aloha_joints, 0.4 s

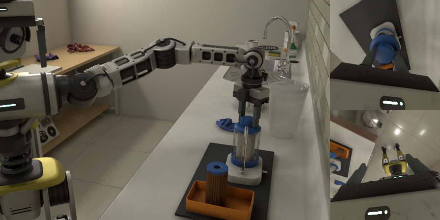R joints 153 -7 -111 52 155 -109 59, 337 52 477, 0 0 -100, 0 -100 0, 110. L joints 37 111 -52 56 -69 89 -124, 179 736 191, 0 1 -100, 96 26 0, 48. Torso joints 462. Base. Camera 1099 90 647, -87 33 -36, 36 93 0
[0.637, 1.941, -0.902, 0.980, -1.203, 1.548, -2.160, 0.44, 2.663, -0.117, -1.936, 0.911, 2.711, -1.911, 1.022, 1.00, 0.462, 0.000, 0.000, 0.000]

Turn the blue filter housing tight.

[0.639, 1.935, -0.909, 0.980, -1.202, 1.547, -2.193, 0.79, 2.664, -0.115, -1.936, 0.912, 2.711, -1.911, 1.022, 1.00, 0.462, 0.000, 0.000, 0.000]
